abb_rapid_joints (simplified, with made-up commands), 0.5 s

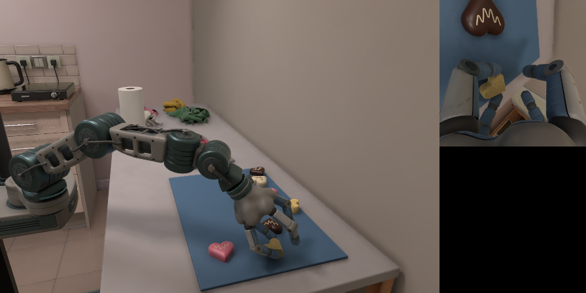R joints 61 -24 54 49 -12 38 41, 722 -507 63, 60 -24 -77, 24 -86 46, 59, tips 0 -41 157, 37 0 156, 0 37 156, -43 0 158. Torso joints 578. Base. Camera 394 -1010 517, 29 89 -35, 95 -30 1
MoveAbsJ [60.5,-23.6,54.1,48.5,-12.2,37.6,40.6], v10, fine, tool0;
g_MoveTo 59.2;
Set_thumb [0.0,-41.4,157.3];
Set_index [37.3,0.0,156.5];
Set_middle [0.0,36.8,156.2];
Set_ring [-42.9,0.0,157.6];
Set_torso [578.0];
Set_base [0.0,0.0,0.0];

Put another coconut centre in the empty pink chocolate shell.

MoveAbsJ [65.1,-44.1,34.4,73.3,8.1,32.5,48.3], v300, fine, tool0;
g_MoveTo 44.2;
Set_thumb [0.0,-37.6,156.4];
Set_index [36.8,0.0,156.4];
Set_middle [0.0,36.4,156.1];
Set_ring [-35.6,0.0,155.9];
